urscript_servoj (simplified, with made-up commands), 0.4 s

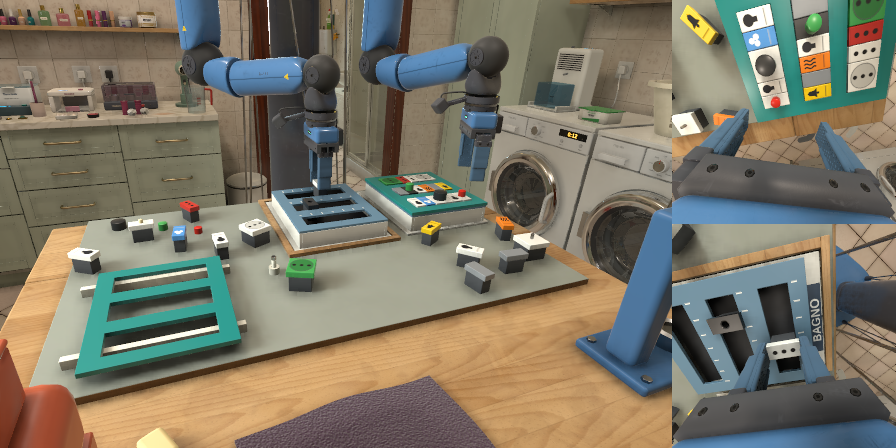R joints -53 -7 103 0 -96 -50, 269 30 83, 0 -1 -100, -98 -21 0, 43. L joints 28 -11 114 0 -103 52, 330 350 123, 0 0 -100, -98 17 0, 94. Torso joints 830. Base. Camera 1164 -70 386, -90 14 -41, 14 99 2
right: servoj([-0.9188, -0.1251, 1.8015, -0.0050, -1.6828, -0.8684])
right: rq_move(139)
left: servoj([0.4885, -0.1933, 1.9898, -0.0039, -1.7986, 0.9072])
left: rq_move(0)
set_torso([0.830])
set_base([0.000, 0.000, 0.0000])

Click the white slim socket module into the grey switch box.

right: servoj([-0.9154, -0.1210, 1.7159, -0.0033, -1.5997, -0.8717])
right: rq_move(172)
left: servoj([0.4884, -0.1880, 1.9836, -0.0038, -1.7997, 0.9074])
set_base([0.000, 0.000, 0.0001])
